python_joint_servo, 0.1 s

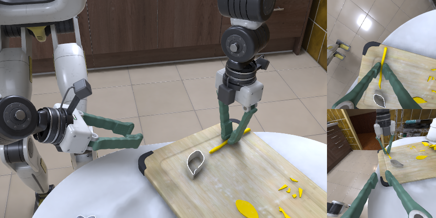R joints 103 -1 -87 61 -43 27 -135, 540 239 850, -28 82 -50, 95 32 0, 25. L joints -28 130 23 106 -43 6 75, 508 477 783, 0 0 -100, 90 45 0, 5. Torso joints 365. Camera 1139 188 1374, -78 16 -61, 19 98 1
right.servo_j([1.791, -0.025, -1.519, 1.063, -0.745, 0.463, -2.361])
right.gripper.move(0.025)
left.servo_j([-0.493, 2.276, 0.407, 1.855, -0.757, 0.112, 1.307])
left.gripper.move(0.005)
torso.move(0.365)

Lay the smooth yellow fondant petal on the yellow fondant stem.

left.servo_j([-0.489, 2.287, 0.411, 1.940, -0.757, 0.061, 1.312])
left.gripper.move(0.007)
